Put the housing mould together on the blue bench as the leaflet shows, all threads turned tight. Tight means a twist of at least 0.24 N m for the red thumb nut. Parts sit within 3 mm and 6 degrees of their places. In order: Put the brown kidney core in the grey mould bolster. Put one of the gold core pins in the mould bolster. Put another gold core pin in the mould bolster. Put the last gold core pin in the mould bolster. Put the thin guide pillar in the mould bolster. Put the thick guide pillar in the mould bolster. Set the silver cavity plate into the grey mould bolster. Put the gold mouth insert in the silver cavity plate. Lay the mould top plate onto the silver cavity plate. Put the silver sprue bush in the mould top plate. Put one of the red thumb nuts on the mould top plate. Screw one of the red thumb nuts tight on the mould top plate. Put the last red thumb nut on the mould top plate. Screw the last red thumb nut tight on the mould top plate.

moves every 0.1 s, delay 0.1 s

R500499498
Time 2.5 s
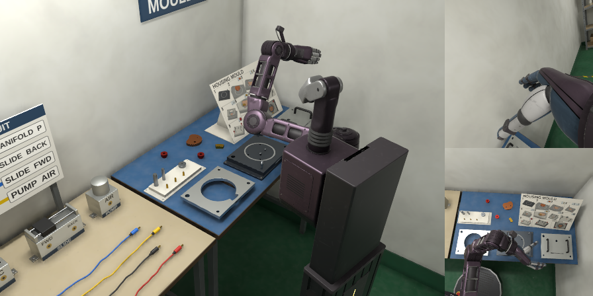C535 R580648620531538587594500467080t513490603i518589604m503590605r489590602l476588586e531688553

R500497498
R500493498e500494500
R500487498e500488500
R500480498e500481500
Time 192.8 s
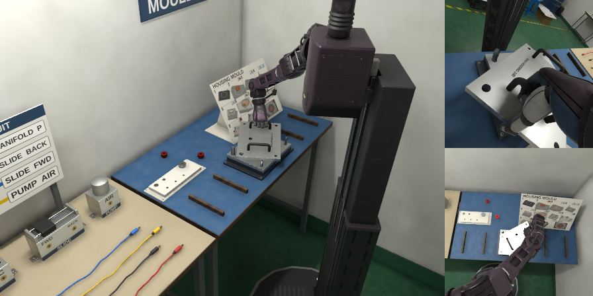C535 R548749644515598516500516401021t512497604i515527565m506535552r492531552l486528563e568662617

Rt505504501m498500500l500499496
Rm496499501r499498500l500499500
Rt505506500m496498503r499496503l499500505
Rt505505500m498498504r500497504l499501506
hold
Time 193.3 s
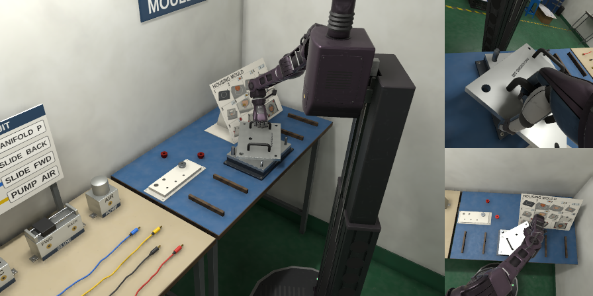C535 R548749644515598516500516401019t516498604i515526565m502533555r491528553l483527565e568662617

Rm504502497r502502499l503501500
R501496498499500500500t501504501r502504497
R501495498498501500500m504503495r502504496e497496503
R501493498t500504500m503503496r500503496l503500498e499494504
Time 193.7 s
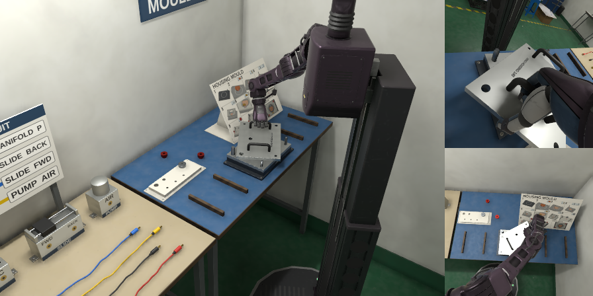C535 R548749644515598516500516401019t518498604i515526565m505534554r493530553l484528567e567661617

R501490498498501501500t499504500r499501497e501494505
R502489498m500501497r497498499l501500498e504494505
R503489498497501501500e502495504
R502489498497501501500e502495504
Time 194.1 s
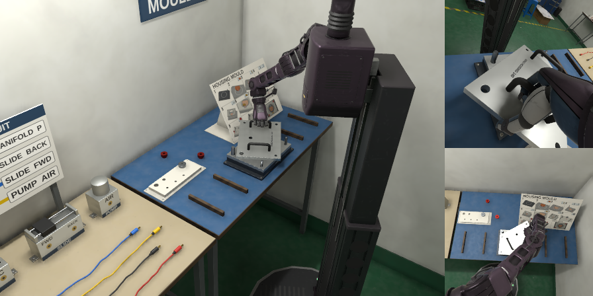C535 R548748643515598514499515401022t518497603i515526565m507536552r492531552l485528565e568660619

R501486498497501501500e502494505
R501488497497500501500e502495505
R501490497t501507501m498497502r502499502l501500501e500497504
Rt501509501m496497504r503498503l501499502e498499502
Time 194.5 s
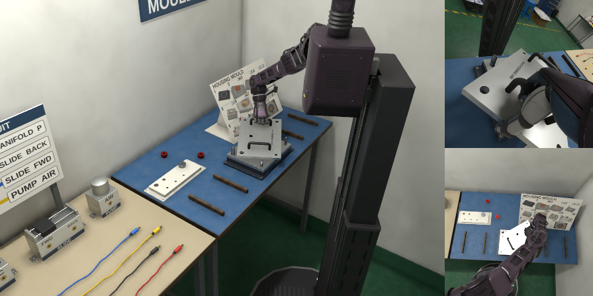C535 R549745644515598512498512401025t519493602i515527566m506536552r491530552l484528565e570658620

R501493497498501501500m496497505r503498504e498500501
R501494497497501501500m497499504e497501500
Rt499509501m499500500r500500499l501499498e497501501
Rm501502497r498502496l501499496
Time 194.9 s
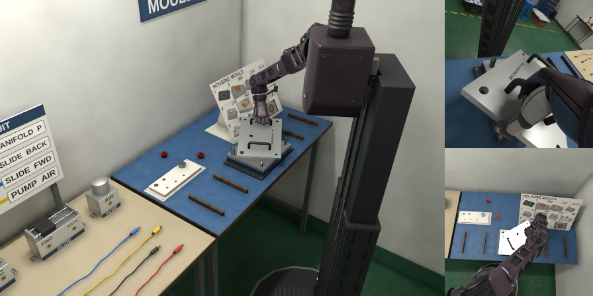C535 R549745643515598510497511401024t519493602i515527566m502532557r494528557l484527568e569658620

hold
R501494497499500501500
R501493497t500509501m502500497r500500499l502501500
R501492497m503500496r500499499l503501501
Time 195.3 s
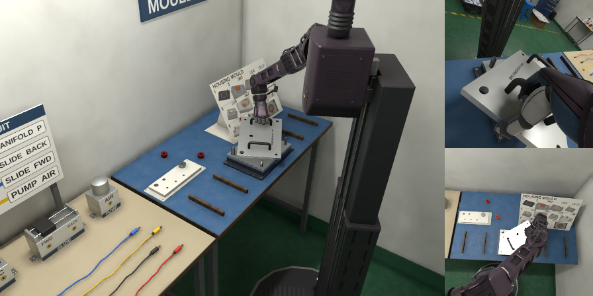C535 R549745643515598510497511401024t519493602i515527566m503534555r492529554l484527566e570657621

R501490498m504501496
R502488498m503501496r500499498l503500500e504493506
R502487498t498510502m501501497r499499497l502499499e504491508
R502487498t496511502m498500497r499500496l501498498e504491507
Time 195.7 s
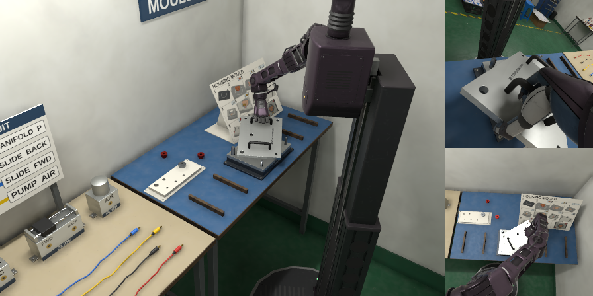C535 R549743644515598511497511401026t520492601i515527566m507534553r492529554l485528567e572655623

R502488498e503494505
R501490497497500502500e501496503
Rt499512502m499499501r501500501l501501500e498499502
Rt498512502m499499502l501502500
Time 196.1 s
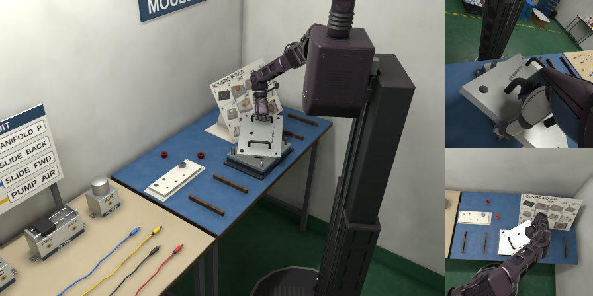C535 R550741644515598511497512401027t520491602i515527566m505534553r491529553l484527566e573653624

Rt497512502m499499502r501501502
R501493497t495513502m499500500l501501499
R502494497497500502500t493514502m500501498r500501499l501500498
Rt493513502m500502496r499501497l501499497
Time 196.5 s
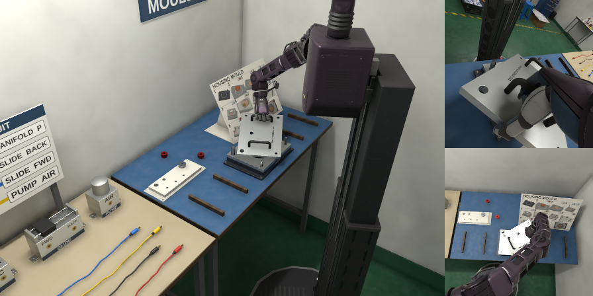C535 R550741644515598510497511401027t520490601i515528567m504533556r493529555l484529567e574652624

hold
hold
R502493496497501501500t500512502m501499500r500498499l502498500
R504493496498502501500t502514503m502498500l503497501
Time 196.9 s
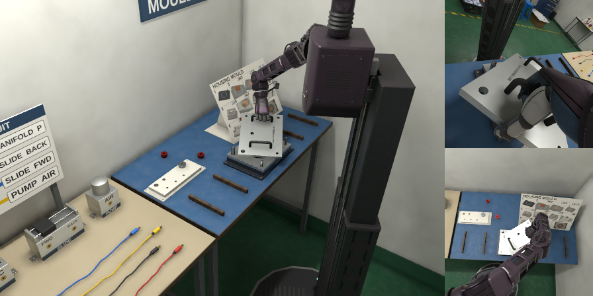C535 R550741644515598510497511401028t518490601i515527567m504535554r492530554l483529565e574652624

R507493496498504501500r500497499l504497500
R509493495498506502500m502499498r500498498l504497499
R511493495498507502500t498513502m500501497r500499497l504498497
R511493494499508501500t494514502m499502496r500501496l503499495
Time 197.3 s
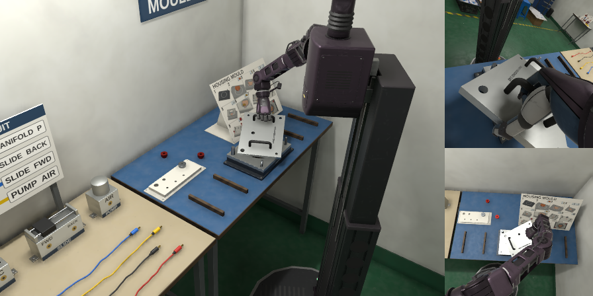C535 R553741643516598510491511401028t521489601i515527566m506532555r492527554l485526568e578650625

R510493494499508501500
R509494494499508501500
R507494494499508502500
R506495494498508502500
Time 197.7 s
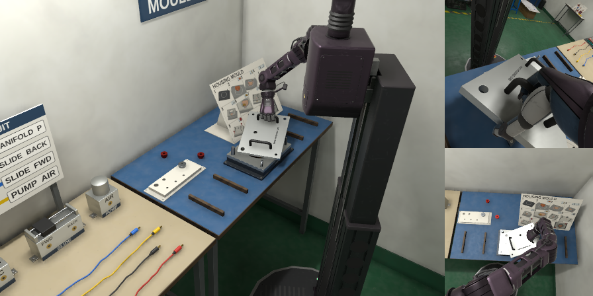C535 R557740642518598510480513403028t520490601i515527566m505534553r492528552l485526565e583647627

R505495494498508502500t497513502m500500501r500501501l499502501
R504496494498508502500m499500502r499501502l498503502
R504496494498508503500m499500503r499502503l498504503
R504497493498508502500t498514502m499500501
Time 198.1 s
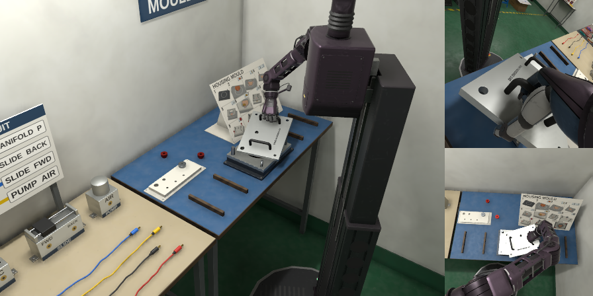C535 R559741640518598508469513406027t518490601i515527566m504534555r492529554l483529567e586645627

R503498493498507501500t499513502m500500499r500501499l501500500
R502498492498507501500t501512501m501500496r500499497l504497497
R501499492498508502500
R501499492498508502500
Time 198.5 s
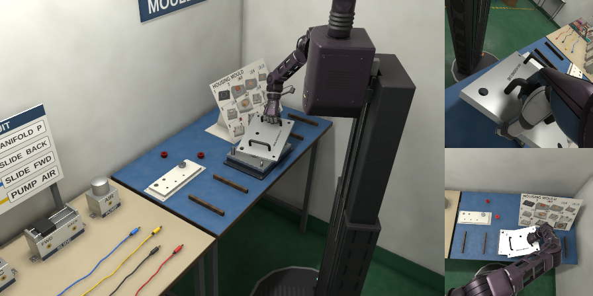C535 R560742638518598505460512409027t517491601i515527566m504534555r492530554l483529568e588645627

R501499492498508501500t502513502m500500499r501499498l503498497
R500499492498508501500r501498498l503497497
R499499493498506501500m500501499r502498498l503497497
R499498495499504501500t501512501r501499498l502497497
